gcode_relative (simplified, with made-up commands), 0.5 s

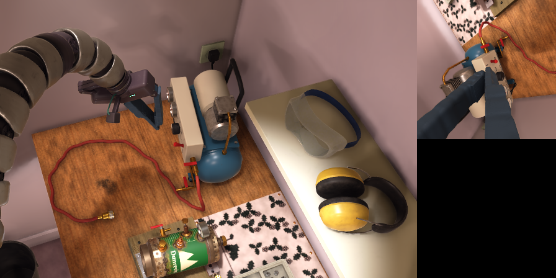R 669 233 362, 43 -29 -86, -65 56 -51, 0. Camera 179 -376 1443, 43 37 -82, 76 -63 12

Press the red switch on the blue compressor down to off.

G91 G1 X55.8 Y-14.6 Z-68.2 A-7.3 B-3.2 C12.8 S0.5
